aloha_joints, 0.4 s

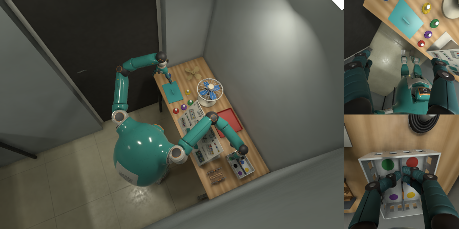R joints 117 31 123 101 88 66 105, 357 -593 43, 6 -9 -99, 86 -51 10, 0, tips 0 -9 145, 12 8 146, -12 8 147. L joints 121 61 -60 88 -70 115 -29, 478 167 347, 0 -1 -100, 0 -100 1, 126, tips 0 75 145, 12 -74 147, -12 -74 147. Torso joints 434. Base. Camera -226 -357 1681, 34 21 -92, 55 -84 1
[2.116, 1.063, -1.042, 1.531, -1.216, 2.006, -0.503, 1.00, 0.000, 0.075, 0.145, 0.012, -0.074, 0.147, -0.012, -0.074, 0.147, 2.042, 0.536, 2.146, 1.767, 1.537, 1.150, 1.834, 0.00, 0.000, -0.009, 0.145, 0.012, 0.008, 0.146, -0.012, 0.008, 0.147, 0.434, 0.000, 0.000, 0.000]

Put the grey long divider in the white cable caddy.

[2.116, 1.063, -1.042, 1.531, -1.216, 2.007, -0.503, 1.00, 0.000, 0.075, 0.145, 0.012, -0.074, 0.147, -0.012, -0.074, 0.147, 2.041, 0.536, 2.147, 1.767, 1.538, 1.150, 1.833, 0.12, 0.000, -0.017, 0.145, 0.012, 0.016, 0.146, -0.012, 0.016, 0.147, 0.434, 0.000, 0.000, 0.000]
